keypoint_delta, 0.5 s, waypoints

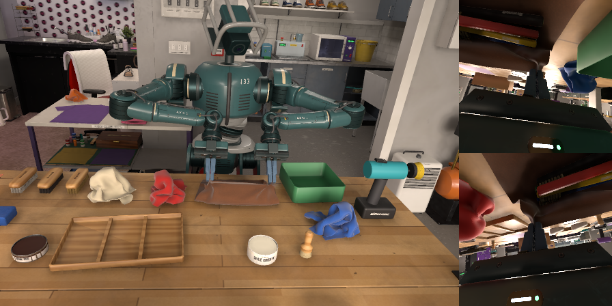R -35 510 891, 2 69 -72, 100 0 2, 2. L 169 513 901, 3 70 -71, 100 0 3, 2. Base. Camera 604, 2 43 90, 100 -6 0

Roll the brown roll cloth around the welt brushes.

R499521523496492492505492493 L500522523504492494495492493 B500500500
